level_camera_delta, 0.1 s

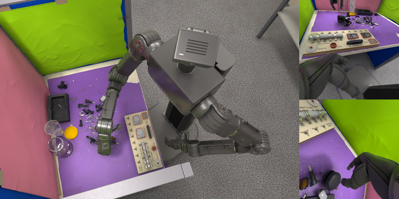R -188 1287 214, -29 95 9, 19 15 -97, 16, tips 13 19 104, 13 59 105, 5 36 62, -9 34 56, -18 33 50. L 191 1344 302, 8 73 68, 88 -38 30, 81, tips 13 10 103, 18 -89 104, 3 -90 105, -11 -90 102, -24 -88 86. Base. Camera 1385, 4 93 36, 100 -4 0

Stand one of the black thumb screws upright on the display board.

R388514567491604502499t500500500m500500500r500500500l500500500 L500500500 B500500500
